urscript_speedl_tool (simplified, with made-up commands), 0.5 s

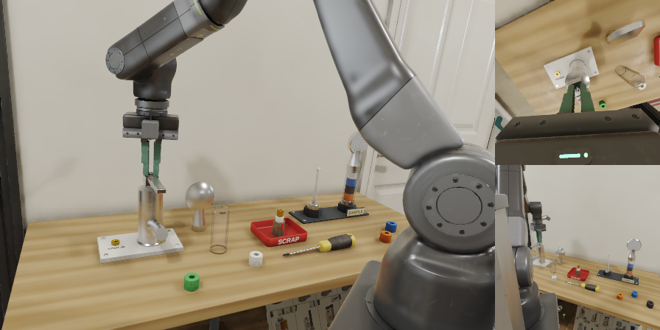R -191 232 746, 0 100 0, 99 0 17, 10. Base. Camera 415, 2 26 96, 100 -8 0

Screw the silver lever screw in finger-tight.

speedl(in_tool([-0.001, 0.001, 0.000, -0.01, 0.00, 2.24]), a=5)
rq_move(239)
set_base([0.000, 0.000, 0.000])
